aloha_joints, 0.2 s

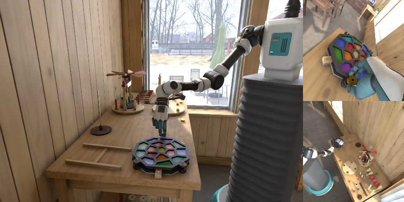R joints 36 14 57 39 -70 -52, 591 -283 56, 0 0 -100, 76 65 0, 20, tips 15 29 124, 24 64 125, 6 65 124, -10 43 56, -22 42 51. Torso joints 461. Base. Camera 1182 373 489, -59 -75 -29, -79 62 0
[0.628, 0.241, 1.000, 0.687, -1.216, -0.906, 0.21, 0.015, 0.029, 0.124, 0.024, 0.064, 0.125, 0.006, 0.065, 0.124, -0.010, 0.043, 0.056, -0.022, 0.042, 0.051, 0.461, 0.000, 0.000, 0.000]

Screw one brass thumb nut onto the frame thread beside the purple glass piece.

[0.497, 0.177, 1.188, 0.393, -1.089, -0.399, 0.06, 0.016, 0.039, 0.121, 0.023, 0.060, 0.124, 0.006, 0.059, 0.122, -0.010, 0.042, 0.056, -0.022, 0.042, 0.051, 0.461, 0.000, 0.000, 0.000]
